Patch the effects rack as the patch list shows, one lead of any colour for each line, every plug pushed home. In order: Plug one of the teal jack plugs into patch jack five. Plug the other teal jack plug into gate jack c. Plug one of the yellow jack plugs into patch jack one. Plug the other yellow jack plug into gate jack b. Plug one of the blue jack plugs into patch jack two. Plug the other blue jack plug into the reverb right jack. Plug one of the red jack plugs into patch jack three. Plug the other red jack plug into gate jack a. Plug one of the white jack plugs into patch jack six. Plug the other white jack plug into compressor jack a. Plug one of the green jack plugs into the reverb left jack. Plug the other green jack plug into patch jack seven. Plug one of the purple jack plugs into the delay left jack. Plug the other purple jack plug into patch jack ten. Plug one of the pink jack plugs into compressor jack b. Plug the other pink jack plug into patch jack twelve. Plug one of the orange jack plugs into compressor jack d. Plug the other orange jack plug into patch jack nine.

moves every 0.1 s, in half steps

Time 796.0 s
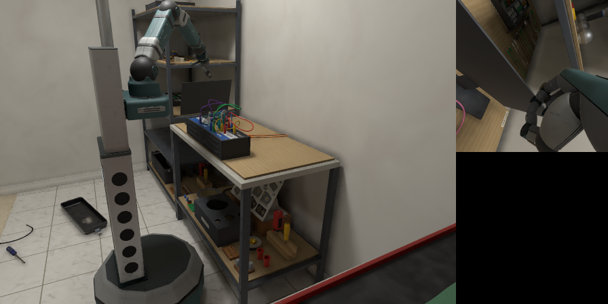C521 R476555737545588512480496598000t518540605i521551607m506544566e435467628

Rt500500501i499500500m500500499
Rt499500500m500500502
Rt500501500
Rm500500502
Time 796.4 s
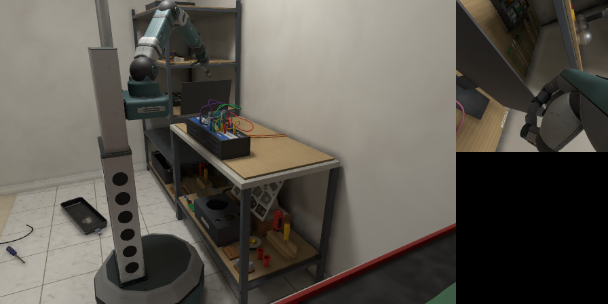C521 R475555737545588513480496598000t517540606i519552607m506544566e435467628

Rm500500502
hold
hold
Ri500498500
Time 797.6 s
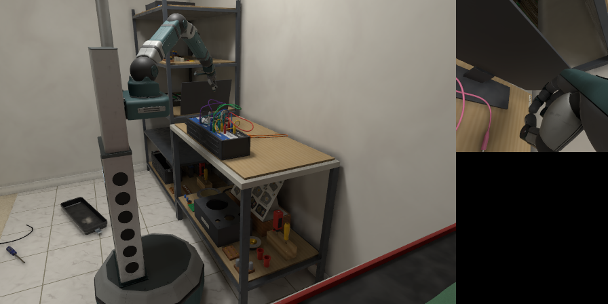C521 R483580736525597497507501600000t517538606i519557608m506543573e443482639

R523612507497518512500m500501501
R516612510499510506500
R512612511500504502500
R510608512
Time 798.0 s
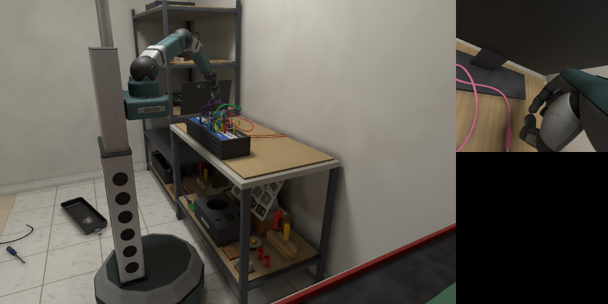C521 R486603738518598494515504599000t517537606i518557608m507544574e447499646

R506606510t500501500
R503600507
R502590502
R500582500
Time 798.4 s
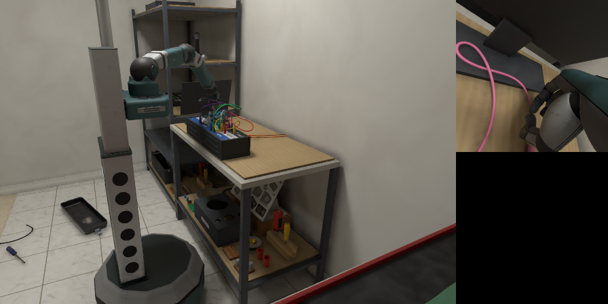C521 R487624739518598493515504599000t517538607i518557608m507544574e449516650

R500570500
R496558499
R480532489502498500500
R461512479502496500500
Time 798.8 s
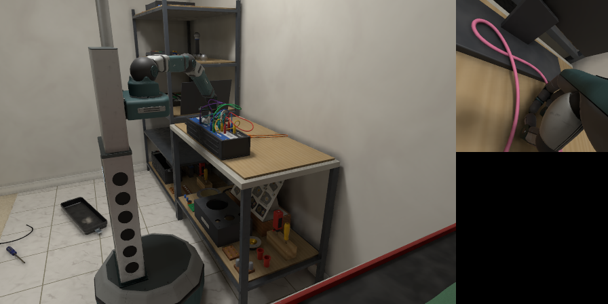C521 R486635739518598494515503599000t517538606i518557608m507544574e449525651

R448502474500494500500
R446502474500494500500
R449502473500494500500i500499501
R447502472498494500500i500498501
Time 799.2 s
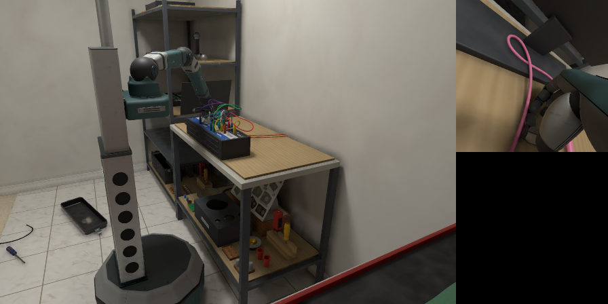C521 R476635734519598496511502599000t517538606i518557608m507544574e445517651

R447502472498492502500
R447502472498492502500i500498500
R447502472498492500500i500498500
R447502472500492500500
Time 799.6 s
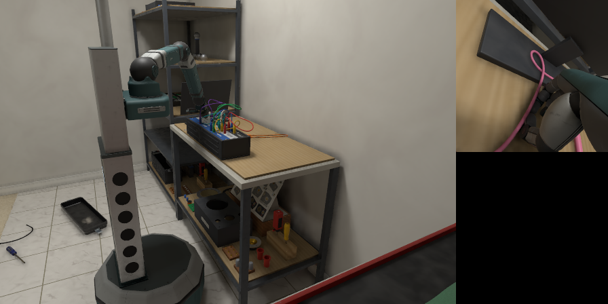C521 R466635729519598496506503600000t517538607i519555608m507544574e441511652

R446502474500494500500
R450502475498494502500
R469502483
R485502493498498500500i500500499
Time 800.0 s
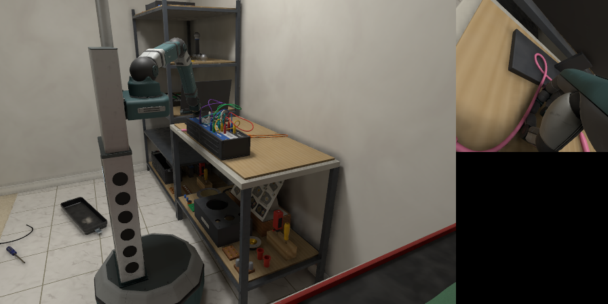C521 R457635724519598497502503600000t517538607i519555608m507544574e438507652

hold
Ri500501500
R500500500500500500500
hold
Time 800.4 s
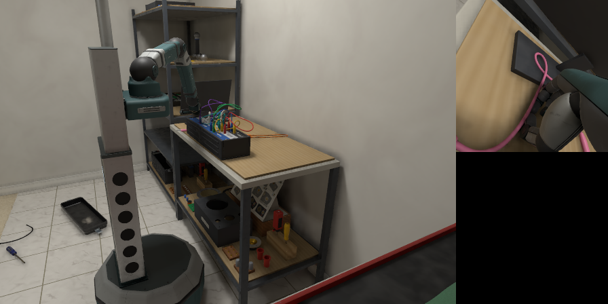C521 R456635724519598497502503600000t517538606i519555607m507544574e437507652

hold
hold
Ri499502501
hold
